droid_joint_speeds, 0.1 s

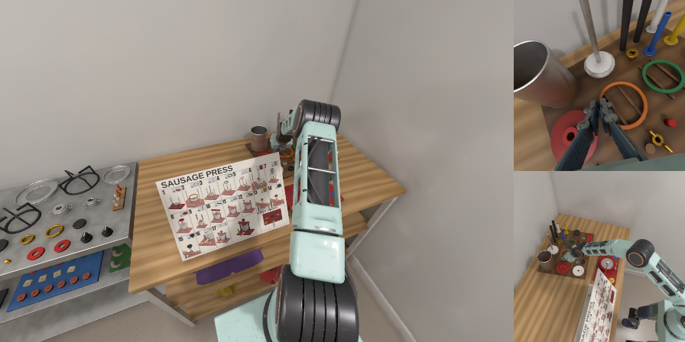R joints 30 64 11 68 -8 14 -6, 752 -299 38, 56 -15 -82, -26 -96 0, 5. Torso joints 430. Base. Camera -4 106 709, 67 -25 -70, -36 -93 0

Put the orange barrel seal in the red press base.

[0.22, -0.21, 0.27, -0.02, -0.06, 0.45, -0.26, 1.00, 0.001, 0.000, 0.000, 0.00]
